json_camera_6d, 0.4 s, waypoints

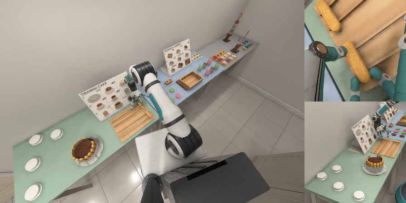R -117 19 992, 32 82 48, -51 -28 81, 55, tips 0 -35 147, 111 -36 131, 21 29 146, -21 29 147, -112 -37 130. Base. Camera 888, 0 -54 -84
{"arm": {"position": [-0.117, 0.019, 0.992], "rotation": [-0.801, 0.502, -0.326, -0.509, -0.284, 0.812], "gripper": 0.055, "thumb": [0.000, -0.035, 0.147], "index": [0.111, -0.036, 0.131], "middle": [0.021, 0.029, 0.146], "ring": [-0.021, 0.029, 0.147], "little": [-0.112, -0.037, 0.130]}, "base": [0.000, 0.000, 0.000]}

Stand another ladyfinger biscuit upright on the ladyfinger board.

{"arm": {"position": [-0.119, 0.018, 0.996], "rotation": [-0.801, 0.502, -0.326, -0.509, -0.284, 0.812], "gripper": 0.044, "thumb": [0.000, -0.028, 0.145], "index": [0.106, -0.035, 0.135], "middle": [0.018, 0.024, 0.145], "ring": [-0.018, 0.024, 0.146], "little": [-0.106, -0.035, 0.136]}, "base": [0.000, 0.000, 0.000]}
